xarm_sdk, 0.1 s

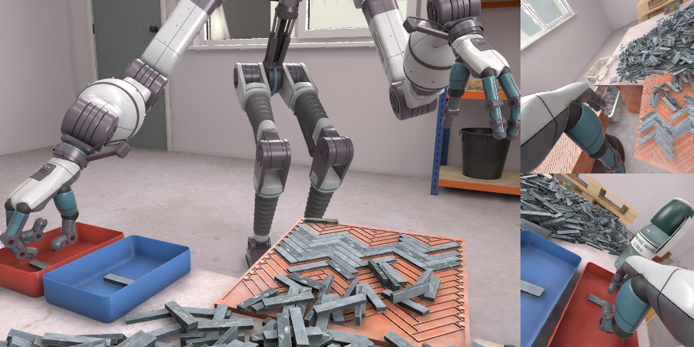R 679 -712 32, 4 -5 -100, 60 -80 7, 12, tips 24 35 133, 26 81 135, 8 54 93. L 806 70 248, 0 0 -100, -100 0 0, 119, tips 21 14 152, 30 -130 154, 6 -130 154. Camera 1502 -566 357, -93 29 -23, 29 96 0
right.set_servo_cartesian([678.9, -711.6, 32.3, 176.2, -0.3, 36.7])
right.set_gripper_position(89)
right.move_thumb(24.0, 34.7, 133.2)
right.move_index(25.9, 80.9, 135.0)
right.move_middle(8.5, 54.1, 92.6)
left.set_servo_cartesian([805.8, 70.4, 247.7, 180.0, 0.0, -90.0])
left.set_gripper_position(850)
left.move_thumb(21.4, 13.5, 151.9)
left.move_index(29.9, -129.6, 153.6)
left.move_middle(5.8, -130.1, 154.5)

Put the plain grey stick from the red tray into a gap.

right.set_servo_cartesian([678.8, -712.6, 23.3, 175.8, -0.4, 36.7])
right.move_thumb(24.0, 35.0, 133.1)
right.move_index(25.7, 80.7, 135.3)
right.move_middle(8.5, 54.1, 92.7)
left.set_servo_cartesian([805.8, 70.2, 247.8, 180.0, 0.0, -90.0])
